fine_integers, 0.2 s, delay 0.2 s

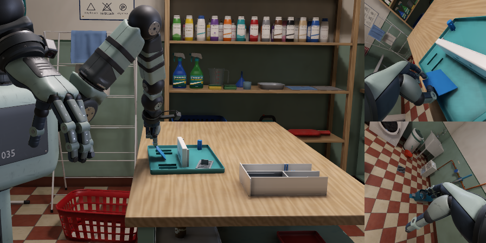R 510 -223 283, 0 0 -100, 100 0 0, 81, tips 13 -10 103, 18 89 104, 3 90 105, -11 90 102. L 66 591 55, 0 2 -100, 63 -78 -2, 13, tips 15 -21 91, 15 -55 92, 5 -38 54, -8 -34 49. Base. Camera 936 -590 419, -53 83 -19, 84 54 1
51036,-22275,28264,-22209,-22207,34,8060,1253,-1036,10329,1775,8899,10427,331,8962,10528,-1055,8990,10218,6619,59077,5533,-29429,-10451,-45,1257,1452,-2124,9119,1477,-5503,9216,538,-3779,5381,-818,-3407,4934,0,0,0

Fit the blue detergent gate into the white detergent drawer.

50992,-22278,28279,-22206,-22205,22,8060,1251,-1032,10330,1776,8896,10428,329,8961,10529,-1056,8988,10219,6955,59393,5916,-29741,-10550,1535,0,1434,-2390,8944,1498,-5095,9047,539,-3780,5372,-821,-3384,4968,4,6,3
